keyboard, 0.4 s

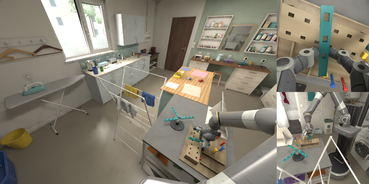R 488 732 362, 0 100 2, 34 -2 94, 13, tips 0 -17 175, 30 101 174, 0 19 178, -30 96 176. Base. Camera 1739, 0 58 81, 100 0 0

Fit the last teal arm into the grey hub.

> a15 r8 w45 q32 x13
